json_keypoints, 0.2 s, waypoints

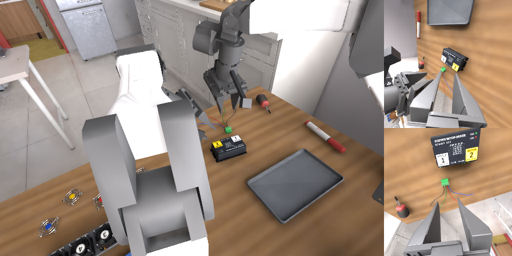R 479 -124 91, 21 -4 -98, 31 95 3, 42. L 425 2 116, -17 -65 -74, 20 71 -67, 30. Camera 151 237 470, 60 -41 -68, -62 -78 -8
{"right": {"points": [454.1, -119.6, 208.0, 469.1, -153.3, 89.7, 488.6, -94.5, 91.6]}, "left": {"points": [445.3, 79.8, 204.7, 430.4, 19.6, 98.9, 420.3, -16.1, 132.5]}}

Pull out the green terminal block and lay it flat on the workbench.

{"right": {"points": [453.1, -120.0, 211.2, 468.3, -153.6, 92.9, 487.8, -94.8, 94.9]}, "left": {"points": [445.7, 82.0, 206.0, 430.8, 21.9, 100.2, 420.8, -13.8, 133.8]}}
